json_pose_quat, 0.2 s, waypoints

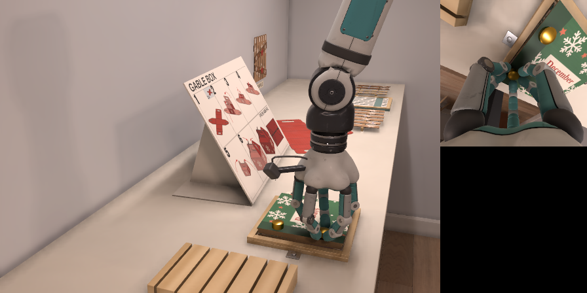R 555 42 845, 0 0 -100, -43 -90 0, 26, tips 0 -22 146, 19 2 145, 6 19 145, -13 16 146, -17 -14 145. Camera 519 775 1244, 28 -90 -32, -96 -29 -2
{"arm": {"position": [0.555, 0.042, 0.845], "rotation": [0.002, -0.975, 0.222, 0.001], "gripper": 0.026, "thumb": [0.000, -0.022, 0.146], "index": [0.019, 0.002, 0.145], "middle": [0.006, 0.019, 0.145], "ring": [-0.013, 0.016, 0.146], "little": [-0.017, -0.014, 0.145]}}

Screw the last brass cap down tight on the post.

{"arm": {"position": [0.555, 0.042, 0.846], "rotation": [0.001, -1.000, 0.023, 0.002], "gripper": 0.032, "thumb": [0.000, -0.023, 0.146], "index": [0.024, -0.007, 0.146], "middle": [0.014, 0.020, 0.147], "ring": [-0.015, 0.019, 0.146], "little": [-0.022, -0.009, 0.147]}}
